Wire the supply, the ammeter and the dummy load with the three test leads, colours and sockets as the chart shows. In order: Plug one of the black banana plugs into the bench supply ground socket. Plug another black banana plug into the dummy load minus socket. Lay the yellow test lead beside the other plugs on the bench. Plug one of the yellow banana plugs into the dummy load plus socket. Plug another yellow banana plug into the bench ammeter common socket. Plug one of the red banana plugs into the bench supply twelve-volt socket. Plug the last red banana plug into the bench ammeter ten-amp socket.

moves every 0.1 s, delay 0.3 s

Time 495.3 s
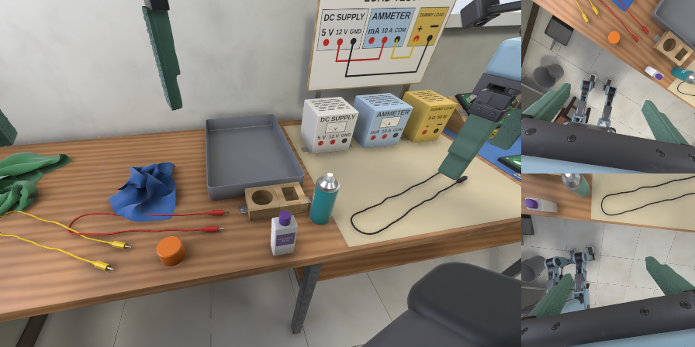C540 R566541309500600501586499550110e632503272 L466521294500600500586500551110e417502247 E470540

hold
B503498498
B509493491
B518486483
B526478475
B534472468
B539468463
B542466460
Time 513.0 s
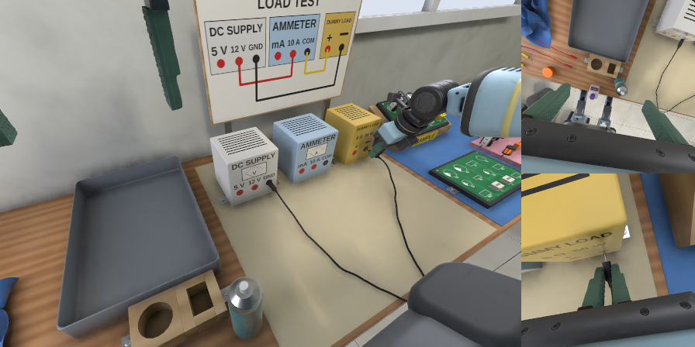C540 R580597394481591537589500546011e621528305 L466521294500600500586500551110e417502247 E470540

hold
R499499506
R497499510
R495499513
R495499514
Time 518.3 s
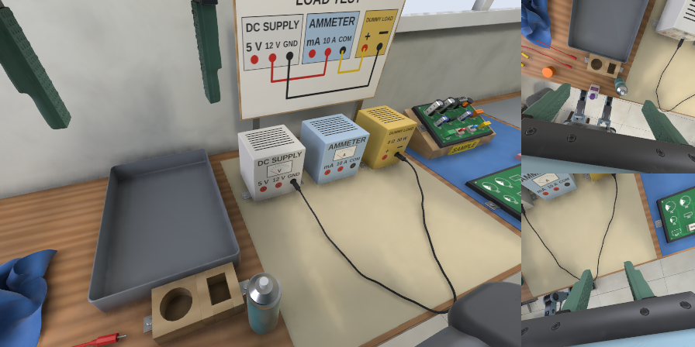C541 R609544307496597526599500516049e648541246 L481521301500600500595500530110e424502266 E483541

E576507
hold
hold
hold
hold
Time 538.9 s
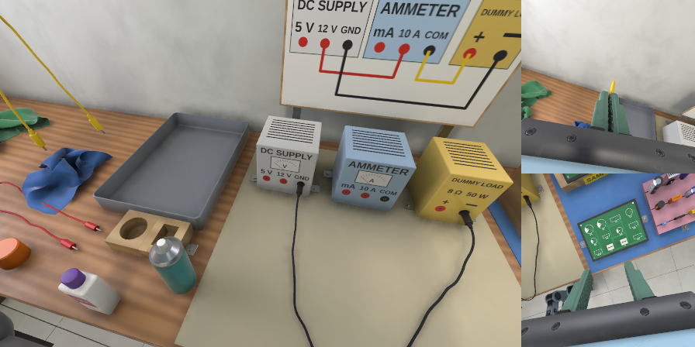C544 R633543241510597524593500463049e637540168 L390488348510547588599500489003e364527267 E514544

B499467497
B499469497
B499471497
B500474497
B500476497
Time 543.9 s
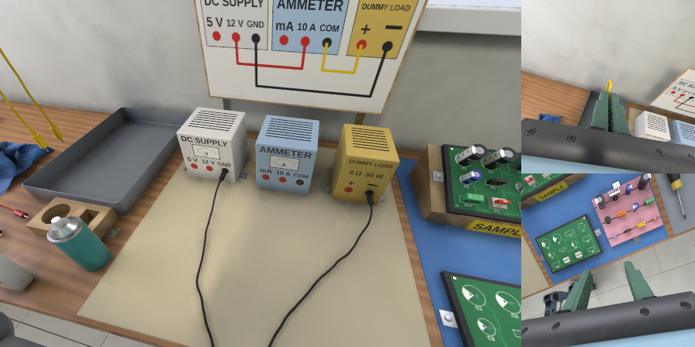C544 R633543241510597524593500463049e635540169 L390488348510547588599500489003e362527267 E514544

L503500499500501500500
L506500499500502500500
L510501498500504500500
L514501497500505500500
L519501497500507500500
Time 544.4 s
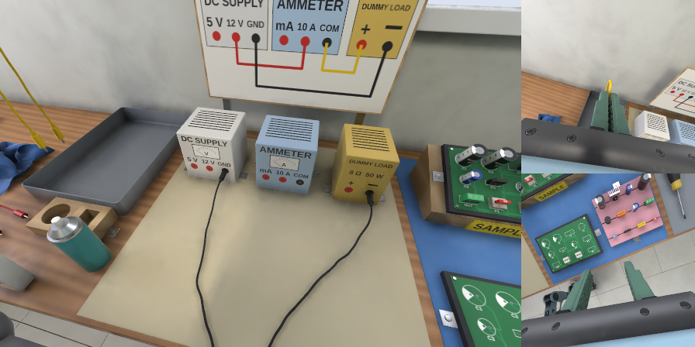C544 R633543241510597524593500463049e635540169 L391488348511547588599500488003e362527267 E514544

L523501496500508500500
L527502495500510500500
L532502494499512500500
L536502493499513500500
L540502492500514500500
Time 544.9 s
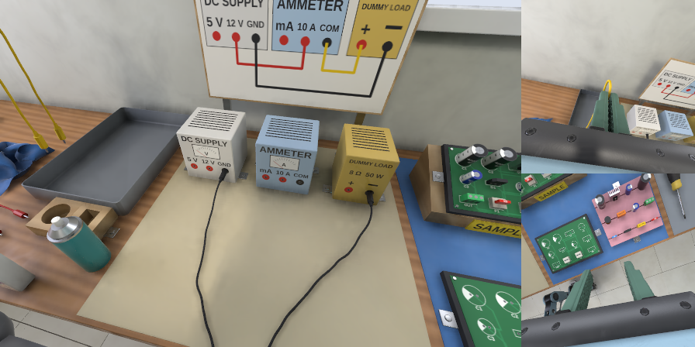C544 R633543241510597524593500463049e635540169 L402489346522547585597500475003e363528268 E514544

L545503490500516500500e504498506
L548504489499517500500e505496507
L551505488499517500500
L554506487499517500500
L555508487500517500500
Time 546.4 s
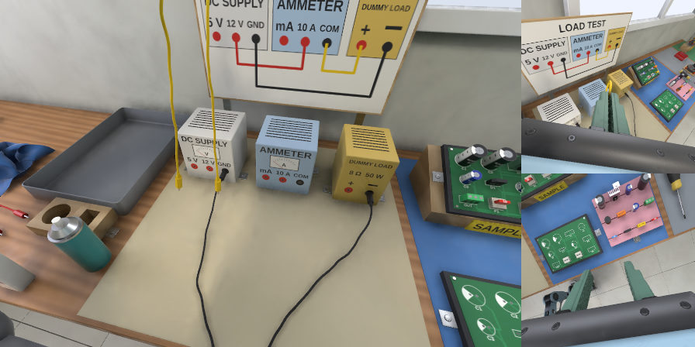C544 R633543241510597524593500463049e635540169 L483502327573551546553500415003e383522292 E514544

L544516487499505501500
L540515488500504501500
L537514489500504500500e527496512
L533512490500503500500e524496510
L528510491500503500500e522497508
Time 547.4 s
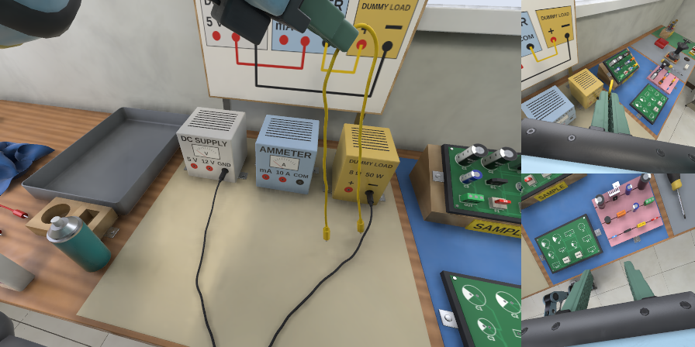C544 R633543241510597524593500463049e635540169 L522516316578552534540500409003e410518306 E514544

L506502499500501500500
L503501499
hold
hold
hold
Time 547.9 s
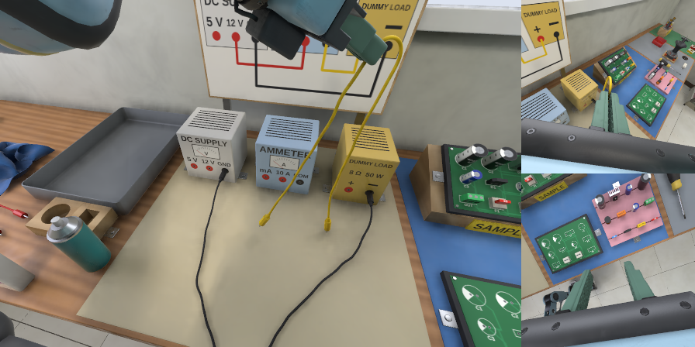C544 R633543241510597524593500463049e635540169 L527518314578553533539500408003e415518307 E514544

hold
L497503501499500500500
L494506501499500501500
L490510502499500502500
L486513502499500503500
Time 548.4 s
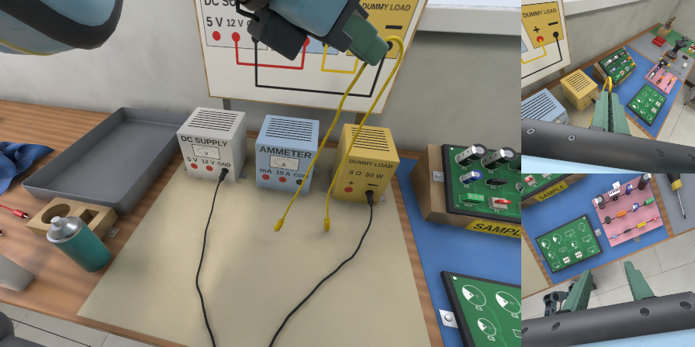C544 R633543241510597524593500463049e635540169 L527519314578553533539500408003e414519307 E514544

L479518504498499504500
L472521505498498505500e475507493
L465520507498495505500
L460518507497493506500
L456517508496491507500
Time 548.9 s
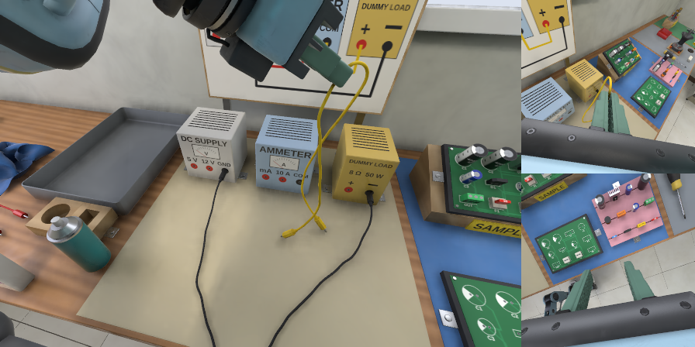C544 R633543241510597524593500463049e635540169 L518527316574558532540500408003e406522305 E514544

L453516510496490508500
L450516511496489508500e469503481
L449516511496488508500e468503479
L450519509494487508500e473504480
L451522508493485508500e476506481
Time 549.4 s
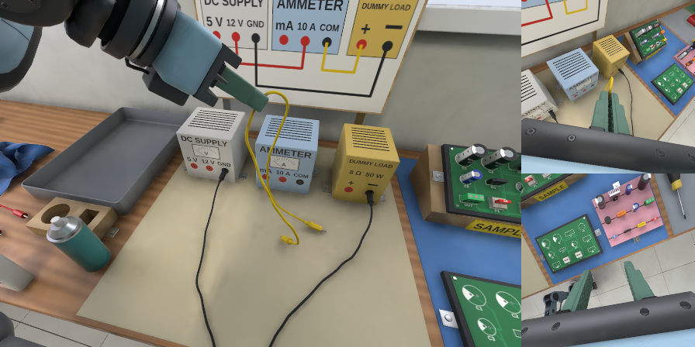C544 R633543241510597524593500463049e635540169 L494536320561569540555500416003e389526297 E514544

L452525506492484509500e480506483
L453527505491483510500e483506485
L454529504489482510500e486506487
L456531503489481509500e488507488
L462533502489481508500
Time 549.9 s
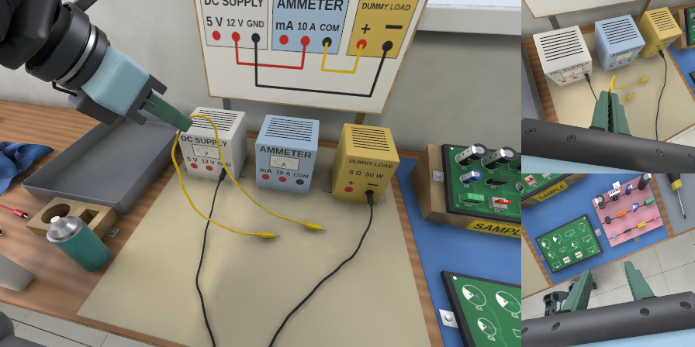C544 R633543241510597524593500463049e635540169 L467548324537582543576500435003e376529287 E514544

L469536500488482507500
L479541498488483505500
L488545496489483504500
L497548494489484504500
L502548493489485503500e510511512
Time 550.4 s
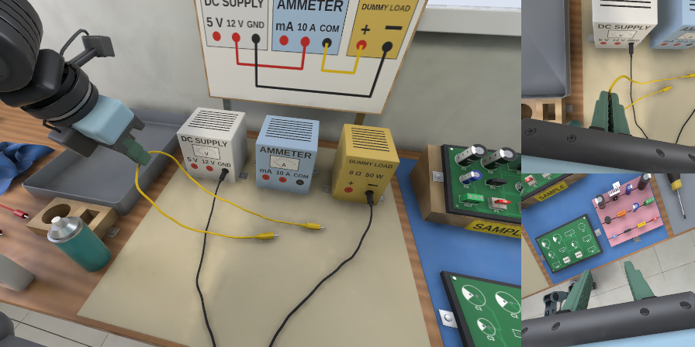C544 R633543241510597524593500463049e635540169 L449567324513594532593499464003e371534283 E514544

L503545494491486502500e509510510
L503540495492488501500
L502535496493491500500
L501530498495493500500
L500522499497495500500
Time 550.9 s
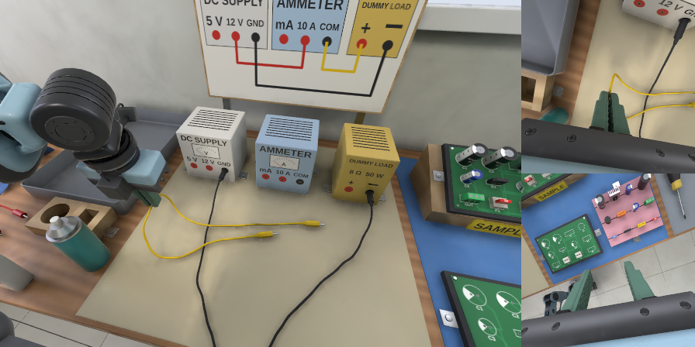C544 R633542241510597524593500463049e635540169 L449591321501599515600500490003e375540288 E514544

L501516499498497500500
L501511499498498500500
L500508500
hold
L500501500
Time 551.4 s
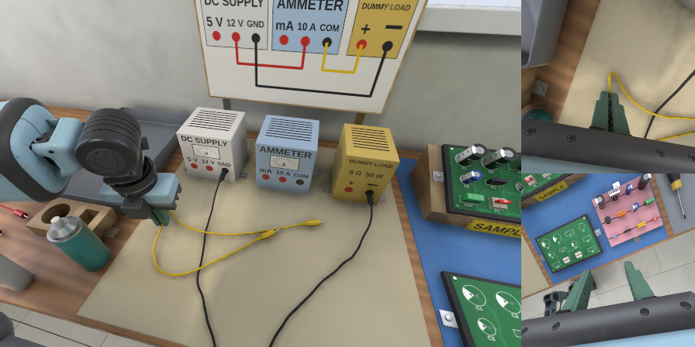C544 R633543241510597524593500463049e635540169 L449603320500600509600500499003e377545289 E514544

hold
hold
hold
Le501490501
Le501484501
Le503481502
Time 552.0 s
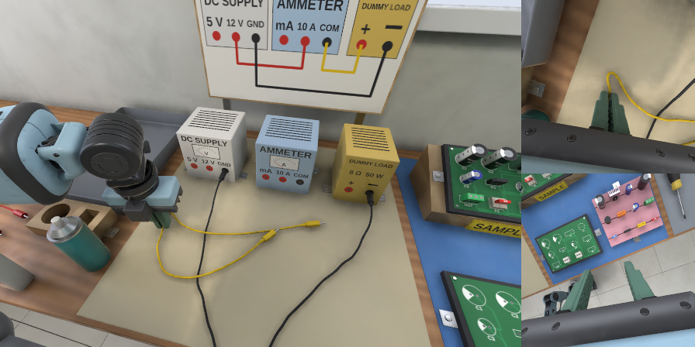C544 R633543241510597524593500463049e635540169 L449604320500600509600500499003e377545289 E514544

Le503481502
Le503482502
Le504481502
Re500501500 Le504480501
Le506474501
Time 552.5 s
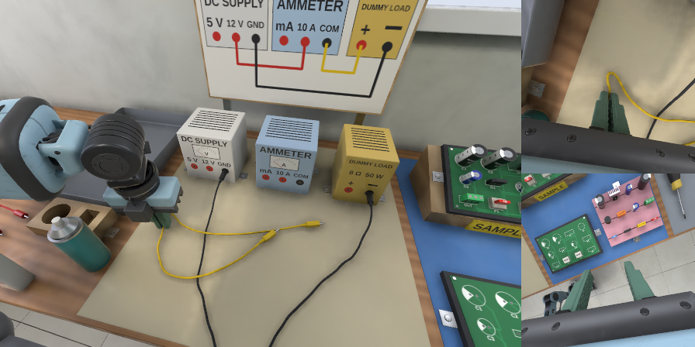C544 R633543241510597524593500463049e635540169 L449604320500600509600500499003e378536290 E514544

Le507475501
Le508478501
Le509478501
L499500500
hold
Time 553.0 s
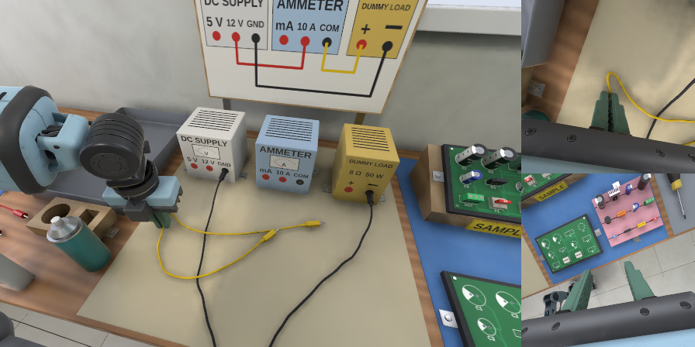C544 R633543241510597524593500463049e635540169 L449604320500600509600500500003e381524291 E514544

hold
L500500501500500501500
hold
hold
hold
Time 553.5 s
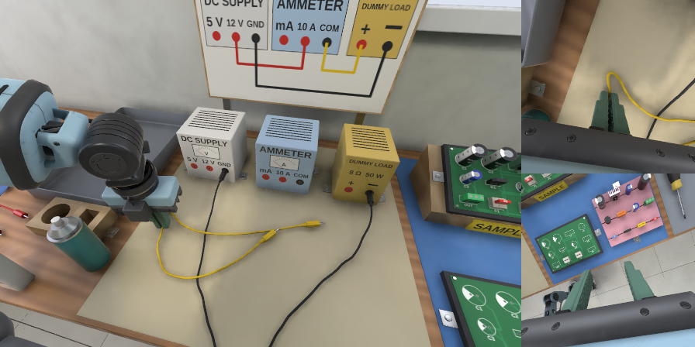C544 R633543241510597524593500463049e635540169 L449604320500600509600500500003e382521291 E514544

L500500500500500500510
L500500500500500500506
L500500500500500500512
hold
hold
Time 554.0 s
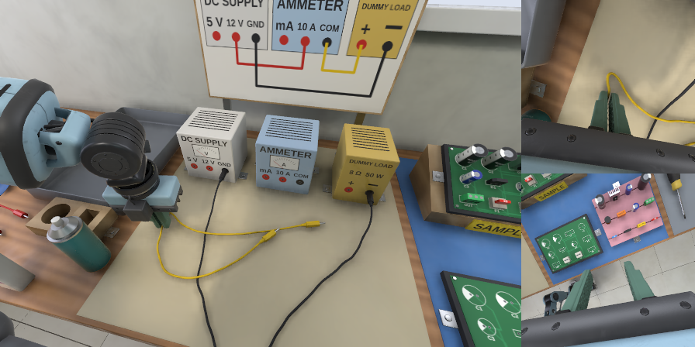C544 R633543241510597524593500463049e635540169 L449604320500600509600500500013e382521291 E514544

hold
L500499499500500500508
L500495498e496504498
L501488497500501500500e495505497
L505478497501505500500e495504497
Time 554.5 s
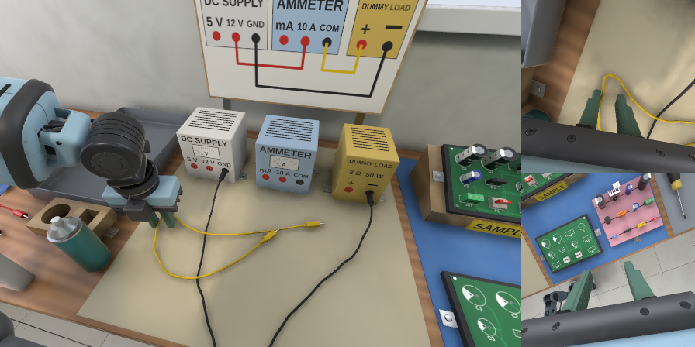C544 R633543241510597524593500463049e635540169 L449604320500600509600500500030e382521291 E514544

L512469497502510499500e498504499
L526468498504517499500e508499507
L539473501506524499500e521491515
L551483503506528498500e533487521
L558494503506529497500e539489523
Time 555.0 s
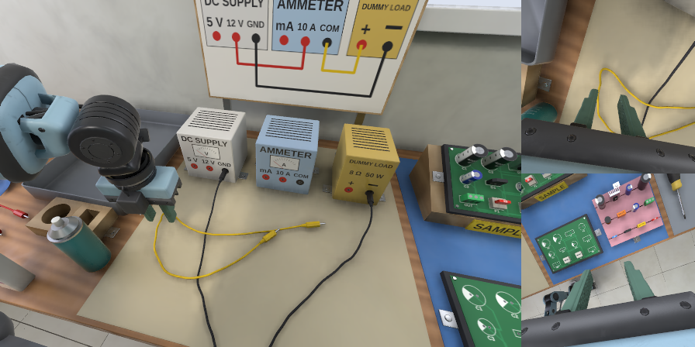C544 R633543241510597524593500463049e635540169 L452593319501599511599500489031e381523291 E514544

L562499503506529496500
L563499503506529496500
L563500502505530495500
L563500502505530494500e541503516
L562501502504529493500e540506514
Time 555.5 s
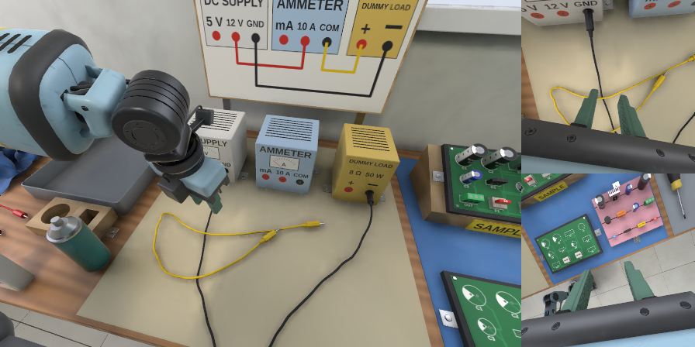C544 R633542241510597524593500463049e635540169 L481586321514597519581500441031e402519303 E514544

L561503501504529493500e538513513
L556511500503529493500e534518511
Re499498498 L547519500502526493500
L534519501501520494500
L520515501501513496500
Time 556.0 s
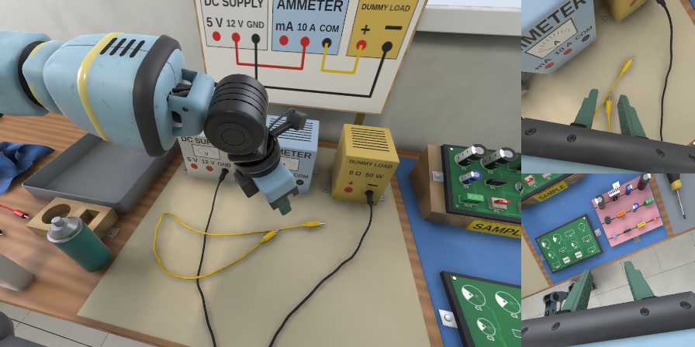C544 R633543241510597524593500463049e635540169 L515587322533593514538500408031e423524310 E514544

L508510500
hold
L500500500500500500500
hold
hold
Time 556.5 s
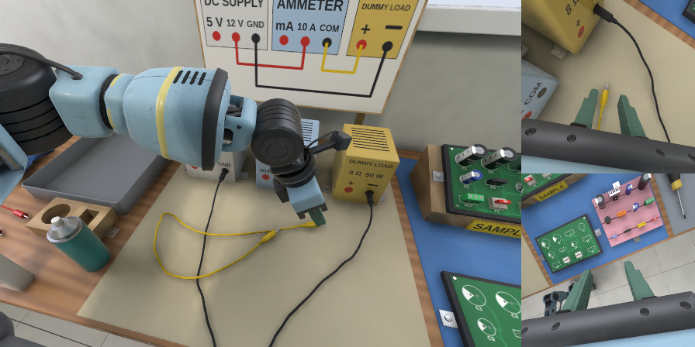C544 R633543241510597524593500463049e635540169 L527595322542591505513500401031e430531312 E514544

L499510501500500500496
L499519502500500499495
L498524502
L499523502
L500517500
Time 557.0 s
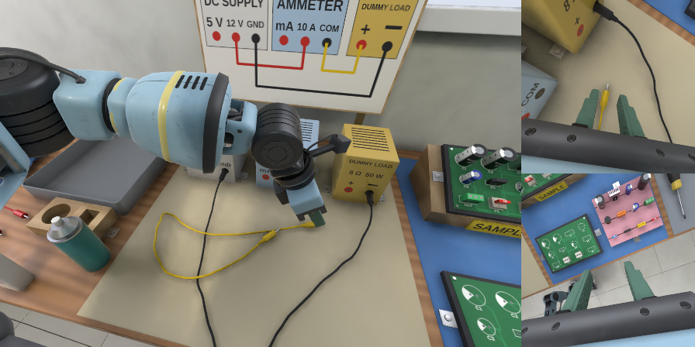C544 R633543241510597524593500463049e635540169 L527599322542591505512500401026e430533313 E514544

L500511500
L500506500
hold
hold
L497504499500500501494
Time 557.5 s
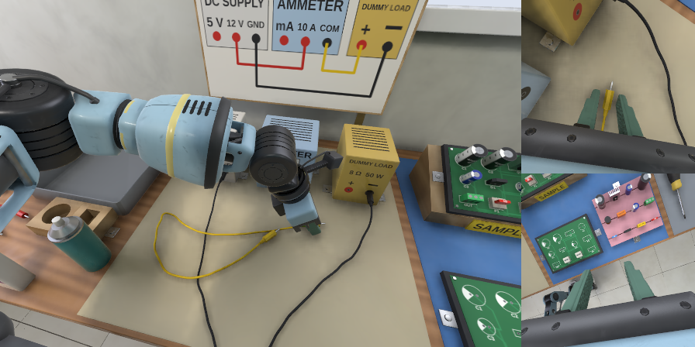C544 R633543241510597524593500463049e635540169 L527605323543590505512500401026e430538313 E514544

L495501499500500501474
hold
hold
hold
L499500501
L499497501
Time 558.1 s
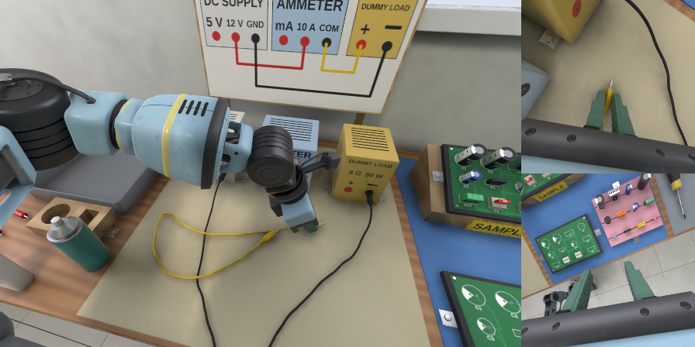C544 R633543241510597524593500463049e635540169 L526605322542590505512500401011e429537313 E514544

L499491501500498500500
L502482500500494500500e502486499
L506477501500490500500e507482499
L510474502500483500500e512477498
L513474503500476500500
L516474503500472500500
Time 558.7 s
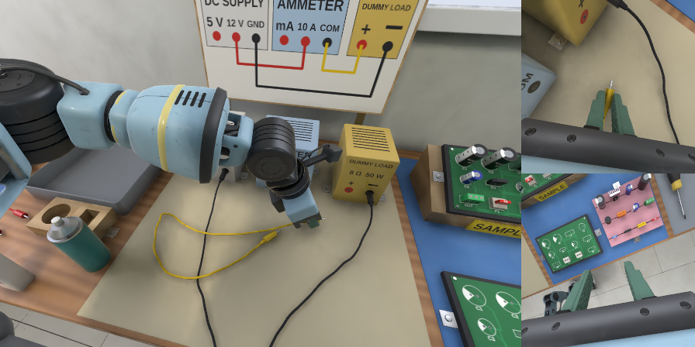C544 R633542241510597524593500463049e635539169 L527598322542591509520500402011e430532313 E514544

L517481502499470500500
L520486503500469500500
L522495503500469500500e541490493
L522506503500470500500e543496492
L520514502500470500500e542502491
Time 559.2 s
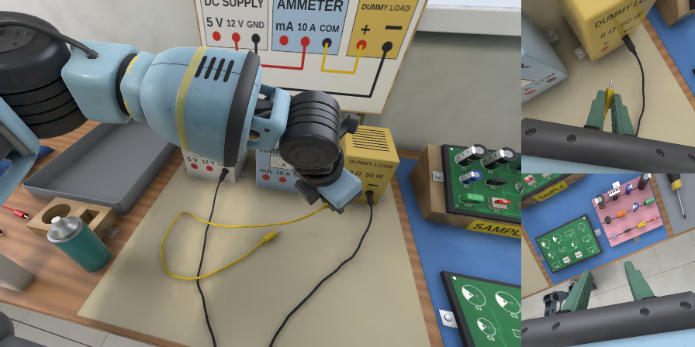C544 R633543241510597524593500463049e635540169 L535587324532591527565500424011e443522311 E514544

L518519501500472500500e539509491
L514519501500475500500e536512491
L510515501500481500500e526508492
L506509500501488499500e516506495
L502504500501494500500e506504498
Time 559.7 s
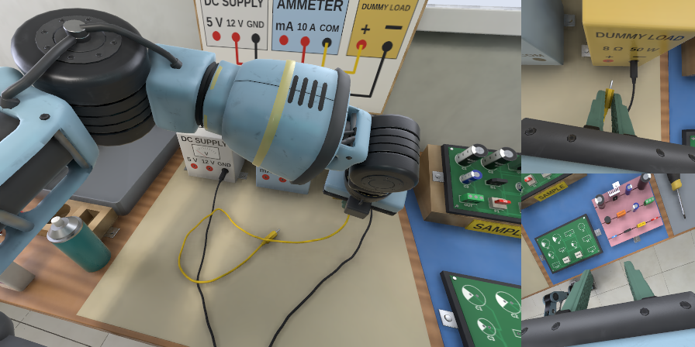C544 R633543241510597524593500463049e635540169 L545594325513591540595500468011e464524306 E514544

L500502500500498500500e502500499
Le500500500
hold
hold
L499499505
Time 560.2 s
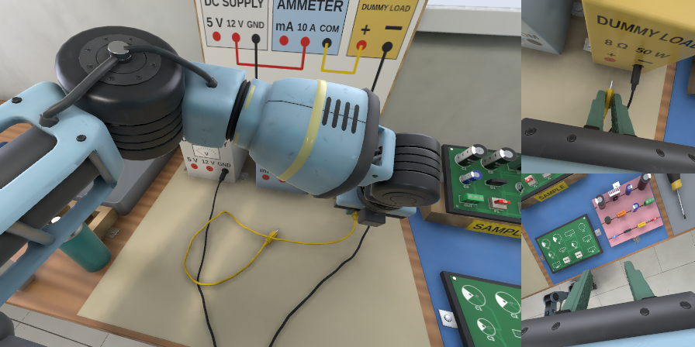C544 R633543241510597524593500463049e635540169 L547597326509591542598500479011e469526305 E514544

L498500510
L498500514
L498500515
L499500514
L501500511
